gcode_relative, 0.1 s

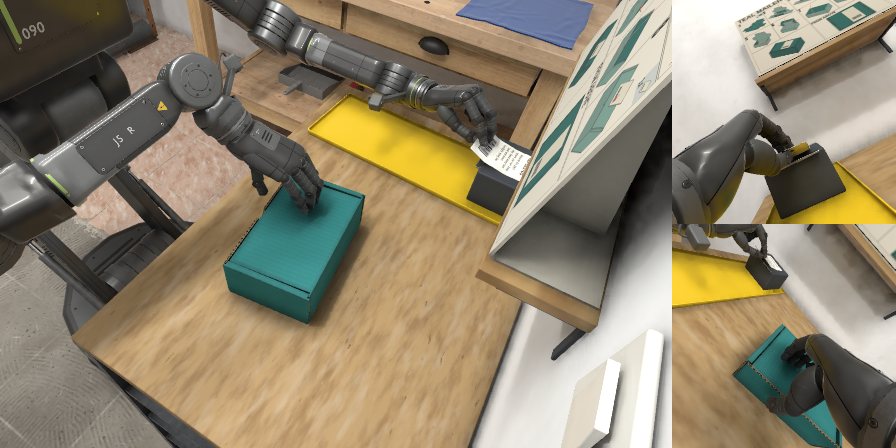R 493 27 84, 9 2 -100, 94 34 9, 62, tips 15 8 124, 21 85 125, 4 85 125, -13 86 122, -27 88 109. L 721 323 100, 84 -27 -47, -48 2 -88, 0, tips 15 -42 124, 23 -52 125, 6 -53 125, -10 -40 60, -21 -40 54. Base. Camera 788 -374 611, -28 57 -77, 86 51 7

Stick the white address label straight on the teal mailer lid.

T1 G91 G1 X-0.5 Y0.0 Z0.3 A0.0 B0.0 C0.0 S60.8
T2 G91 G1 X-2.4 Y0.8 Z20.4
T2 M100 (ring) 0.1 -0.9 -1.6
T2 M100 (little) -1.0 -0.2 -1.1
